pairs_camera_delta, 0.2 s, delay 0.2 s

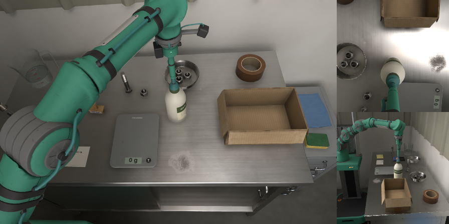R 20 -82 817, 9 52 85, 17 83 -53, 0. Camera 829, -8 -53 -85

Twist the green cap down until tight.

position x=+1 y=+18 z=+26 rotation rx=+3.0 ry=+18.4 rz=+29.8
